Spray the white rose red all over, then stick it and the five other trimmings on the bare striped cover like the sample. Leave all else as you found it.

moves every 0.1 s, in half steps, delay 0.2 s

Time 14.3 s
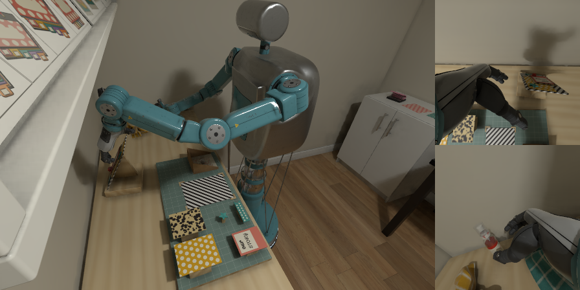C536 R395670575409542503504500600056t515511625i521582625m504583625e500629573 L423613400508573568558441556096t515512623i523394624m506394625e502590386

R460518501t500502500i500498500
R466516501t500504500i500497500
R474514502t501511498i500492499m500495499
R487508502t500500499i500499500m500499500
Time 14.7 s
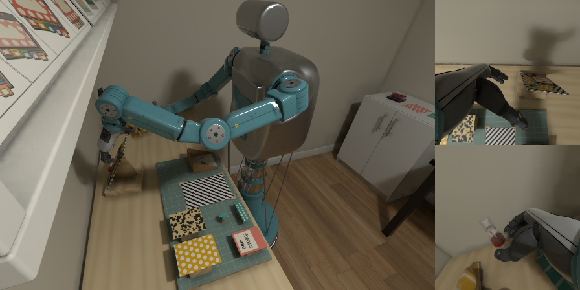C536 R386674575409542504505500600049t515515625i521579625m504580625e492629563 L423613400508573568558441556096t515512623i523394624m506394625e502590386

R496502501t500497500i500502500
hold
hold
Rt500503500i500497500m500497500
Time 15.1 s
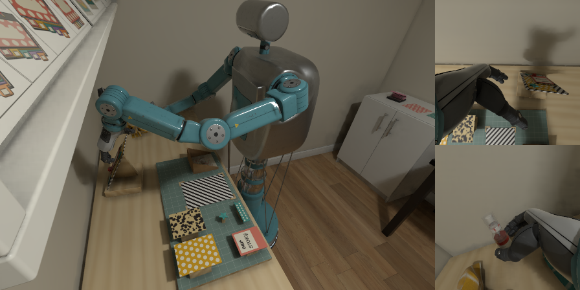C536 R384675575410542504505500600047t515516624i521578625m504579625e490629561 L423613400508573568558441556096t515512623i523394624m506394625e502590386

Rt500505500i500495500m500495500
Rt500505500m500495500
Rt500504500i500495500m500495500
Rt500504500i500496500m500495500
Ri500496500m500495500
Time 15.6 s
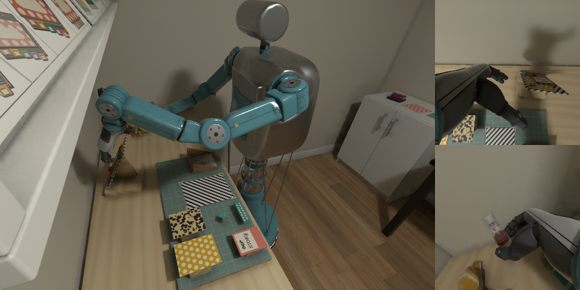C536 R384675575410542504505500600037t515521624i521572625m504573625e490629561 L423613400508573568558441556096t515512623i523394624m506394625e502590386

Rt500504500i500496500m500495500
Rt500504500i500496500m500495500
Rt500501500i500496500m500495500
Ri500499500m500499500
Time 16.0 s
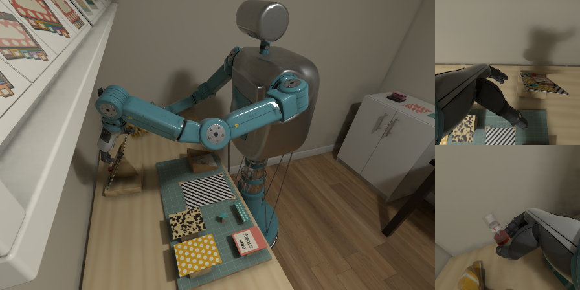C536 R384675575410542504505500600029t515524624i521568625m504567626e490629561 L423613400508573568558441556096t515512623i523394624m506394625e502590386

Rt500506499i500498499m500499499
Rt501512497i500496498m500498498
Rt501513497i500494498m500496498
hold
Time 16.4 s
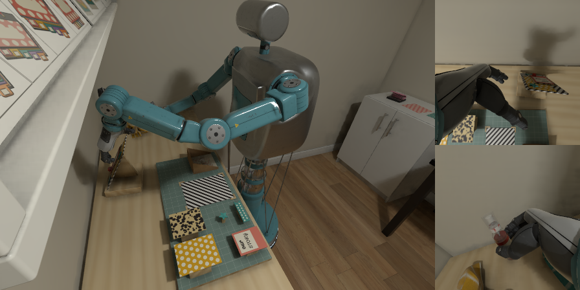C536 R384675575410542504505500600027t516525624i521567625m504567625e490629561 L423613400508573568558441556096t515512623i523394624m506394625e502590386

Ri500493499m500495499
hold
Rt500511498
R500496500 Lt500498501i501506501m500503500
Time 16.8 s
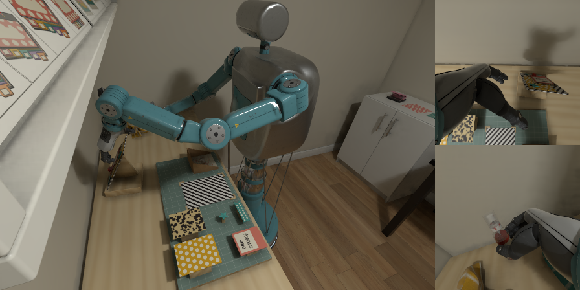C536 R384675575410542504505500600026t516525624i521567625m504567626e490629561 L423613400508573568558441556096t515512623i523394624m506394625e502590386

R501474498500498500500 L504504508499508504500t500492501i501511501m500508500
R504452493500496500500e514488539 L508506513497520509500t500488501i500514501m500512500e511512485
R517444476500486500500 L513510519498528512500t500487501i500512500m500512500e515516482
R527448457500476500500 L514510522497534514500i500511500m500512500
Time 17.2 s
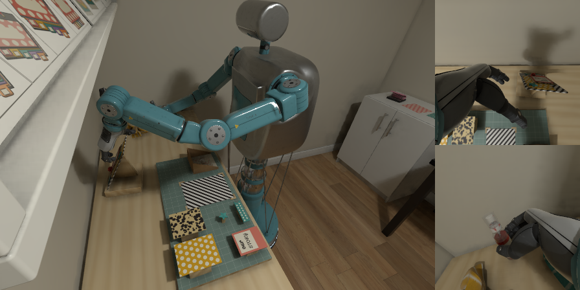C536 R384672575410542503504500600026t515525624i521566625m504567626e491628563 L424614401509573568561442554092t515508624i524404626m506399625e502591386

R536456445500468500500 L515512524497536514500i500511500m500512500
R538464439500466500500 L515512524497536516500t500497498i500510500m500512500
R538470437500464500500 L514512526497536516500t500493499i500505500m500505500
R538470437501464503500 L514510526495536515500t500490500i500503500m500505500
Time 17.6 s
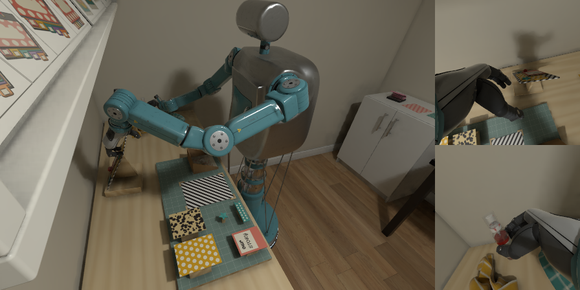C536 R391661563411543485483500599026t515525624i521566625m504567626e500624578 L427616406518577562580452536062t515496625i524420626m506417625e506597383

R538472437501464503500 L516512527495536513500t500499500i500502500m500502500
R538472437500466500500 L517512525497536514500t500491500i499506499m500507499
R539474435500466500500 L515512524497536514500t500497500i500500499m501502500
R538476433500464500500e507468530 L515510524497536516500t500496500i500498500
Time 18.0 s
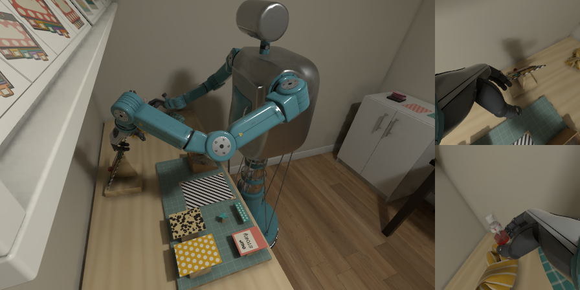C536 R399655551416542465461499592026t515525624i521566625m504567626e504621584 L430619410524581554591461517052t515489625i524423626m506421625e507600382

R538480431500464500500e502470524 L516512527497536514500t500498500
R539482429500466500500 L515512524497536514500m500499500
R541488423500466500500 L515510524497536516500
R542492419500464500500 L517512525495536515500
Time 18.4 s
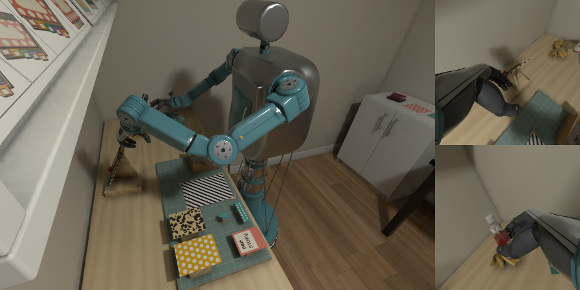C536 R408651535428543446440499580026t515525624i521566625m504567626e506615590 L434621415529585545596472492046t515484625i524423625m507423625e509603383

R540496419500466500500 L517512525495536513500
R541502417500466500500 L516512527497536514500
R542506415500468500500t502511497i499493498 L516512527497536514500
R542510415500468500500 L517512525497536514500
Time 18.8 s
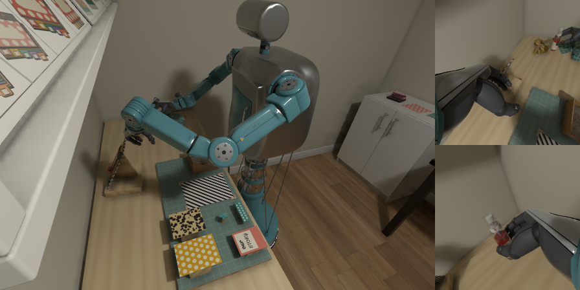C536 R418649515446543428420499560026t515525624i521566625m504567626e506614591 L438624421529590533592483465046t515484625i524422625m507423625e510606383

R540514414500470500500 L517510525497536516500
R538518414500472500500 L518510527497536516500
R538520414500472500500 L518512527495536513500
R539522416500472500500 L517512525495536513500
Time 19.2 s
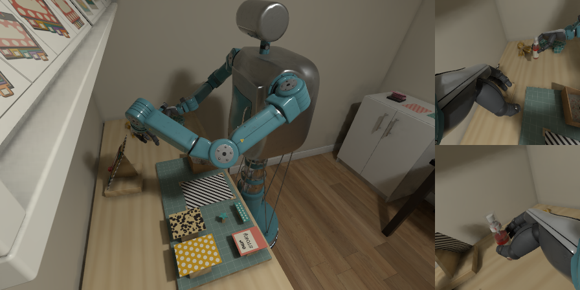C536 R426652499460543419410498543026t516525624i521566625m504566626e505617587 L441626425527593524583491444046t515484625i524422625m507423625e510608384

R539524416500472500500 L517512525497536514500
R540524414500472500500 L519510525497536516500
R538522414500474500500 L519512525495536515500
R537522415500474500500 L519512525495536513500
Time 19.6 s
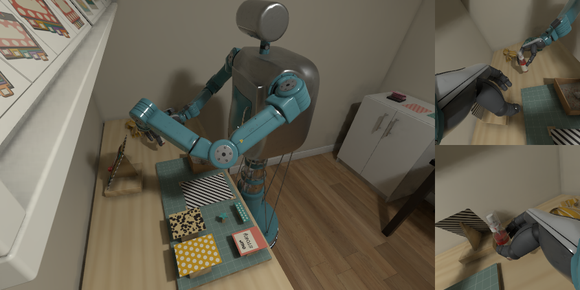C536 R436657478480543412402498522026t516525624i521566625m504566626e501625578 L445629431521597513563497422046t515484625i524422625m507423625e511610386

R537522415500472500500 L519512525497536514500
R538524414500472500500 L519512524497536514500
R538522414500474500500e459504448 L519512524497536514500
R537522417502476501500e454498448 L517512525497536516500
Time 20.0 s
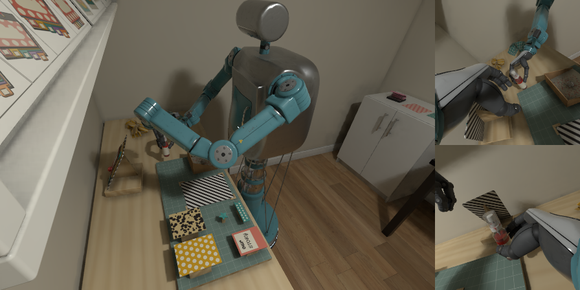C536 R445662459497543410400498502026t516525624i521566625m504566626e496630568 L449632436513599506540500408046t515484625i524422625m507423625e511612388

R529518434502480501500 L517512525495536515500
R523514451501484498500 L518516523495534513500
R513506475501490498500 L515532518497524509500
L509546510498514506500
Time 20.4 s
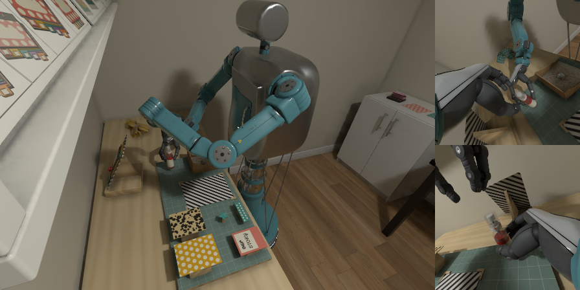C536 R452667444511544411401498487026t516525624i521566625m504566626e490630558 L452635441502600501515500401046t515484625i524422625m507423625e511613389

R500500500t500511498 L503532503
L500512500
L500502500
hold
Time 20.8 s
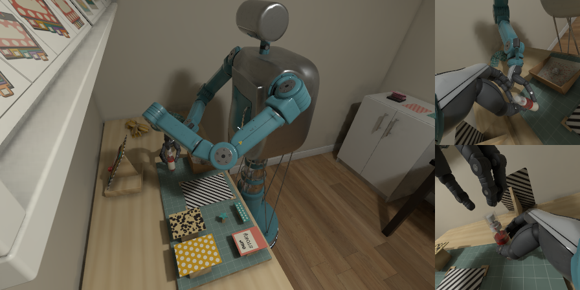C536 R453667443513544411401498485026t516525624i521566625m504566626e489630557 L453641442500600500509500400046t515484625i524422625m507423625e512616390

hold
Rt501514497i500492498m500495498 L498514499501504498500t500497500i500503500m500503500
Rt502523493i500486496m500492497 L498528499501506498500i500501500m500502500
Rt502526491i499484495m501490496 L497534501501506498500t500491498i500504499m500504499
Rt502527491i499483494m501489496 L497530501t500498500i500501500m500501500
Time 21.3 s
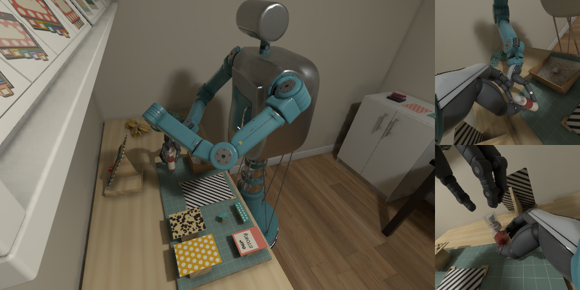C536 R453667443513544411401498485026t515525624i521566625m504566625e489630557 L453643442501600500507500400043t516482625i524424625m507424625e513616391

L500524500t500501500i500501500
L500520500
Rt502527491 L500514500
hold
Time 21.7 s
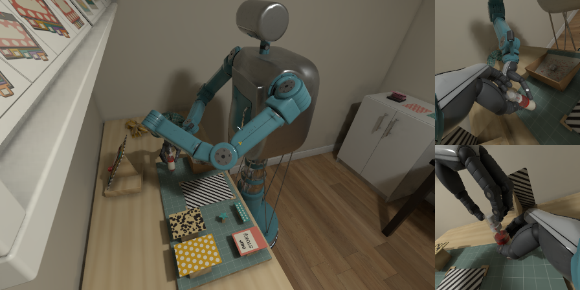C536 R453667443513544411401498485025t515526624i521566625m504566625e489630557 L453649442501600500505500400039t515479624i524425625m507426625e513618391

hold
hold
Lt500496500i500504500m500505500
hold
Lt500496500i500504500m500505500
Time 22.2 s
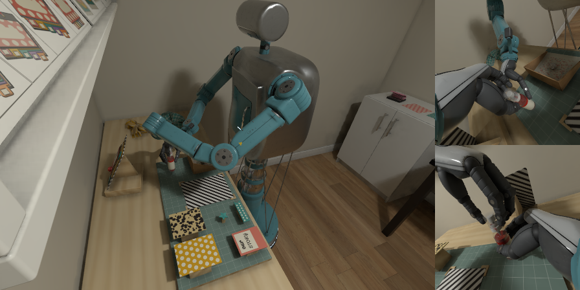C536 R453667443512544411401498485025t515526624i521566625m504566625e489630557 L453651442501600500505500400038t515480624i524427625m507427625e513618392

Lt500496500i500504500m500505500
Li500504500m500505500
Lt500496500i500504500m500505500
Lt499496500i500504500m500505500
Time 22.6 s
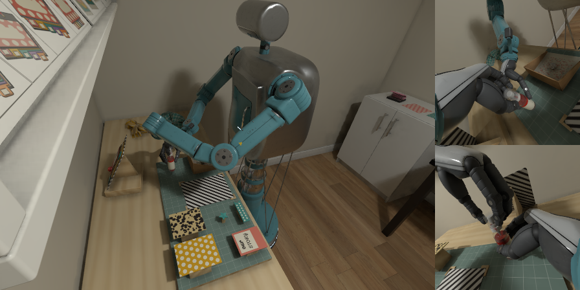C536 R453667443512544411401498485025t515526624i521566625m504566625e489630557 L453651442501600500505500400027t516475624i524432625m507434625e513618392

Lt499496500i500504500m500505500
Lt500496500i500504500m500505500
Lt500501500i500505500m500499500
Lt501494498i500501499m500503498
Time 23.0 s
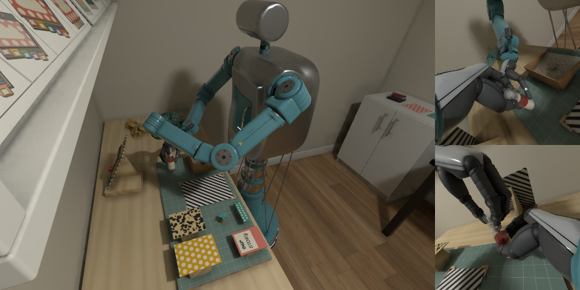C536 R453667443513544411401498485025t515526624i521566625m504566625e489630557 L453650442501600500505500400020t515472625i524436625m507438626e513618392

Lt501488496i499503498m499505497
Lt501487497
Lt501490498i499505499
Lm500505498
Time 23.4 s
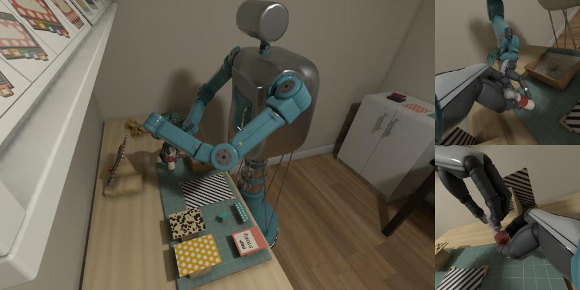C536 R453667443513544411401498485025t515526624i521566625m504566625e489630557 L453651442501600500505500400018t515470624i524436625m506438625e513618392

hold
hold
L500492500
L500484500
L500478500t501489497m500506498
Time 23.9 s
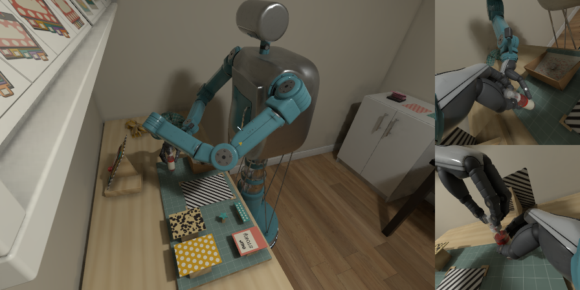C536 R453667443513544411401498485025t515526624i521566625m504566625e489630557 L453650442501600500505500400018t515470624i524436625m506438625e513618392

L500476500t501488496i499506498
L500466500t501487496i499507498m500506498
L499456496e488476485
L503462478m500507498e496476473
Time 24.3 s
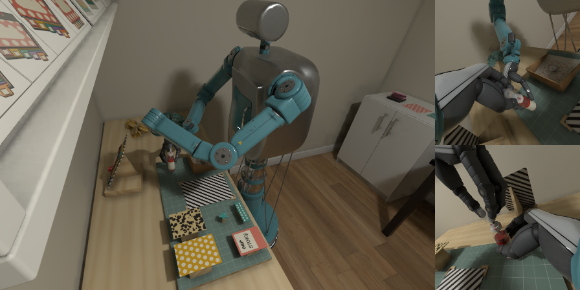C536 R453667443512544411401498485025t515526624i521566625m505566625e489630557 L453645442501600500505500400017t515470624i524436625m506439625e512616391

L505480455
L507508443500496500500
L507536441500492500500t500486496i499508498m499507497
L507566448500486500500
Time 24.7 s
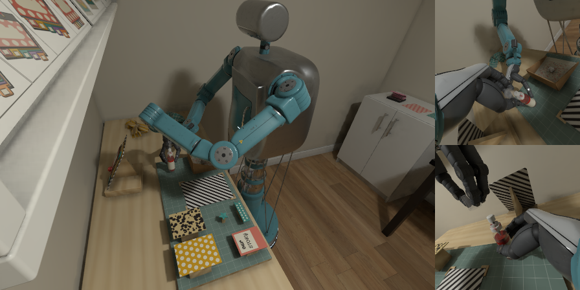C536 R453667443513544411401498485025t515526624i521566625m505566625e489630557 L454640435501600500506500400017t515470624i524436625m507439625e513613385

L505586455500482500500
L505596460500480500500t501485496
L505596460499480502500
L505594461499480502500
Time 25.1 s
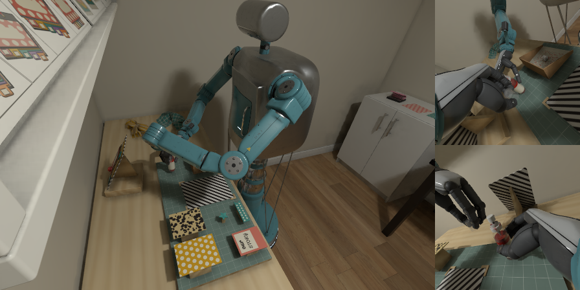C536 R453667443513544411401498485025t515526624i521566625m505566625e489630557 L455657424501600500518500402017t515470624i524437625m506439625e522620381

L503588465499482502500
L504572476500488500500
L502554488
L501538496
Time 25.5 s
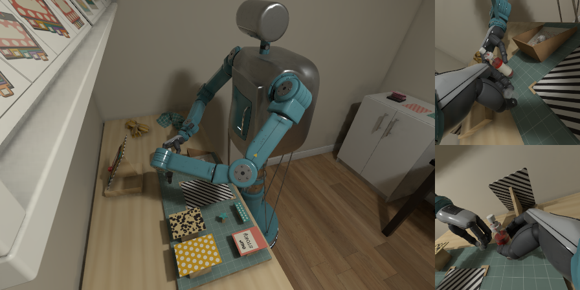C536 R453667443513544411401498485025t515526624i521566625m505566625e489630557 L456675417500600501530500405017t515470624i524437625m506439625e529626380

L500528500497500501500
hold
L500504500
L500500500
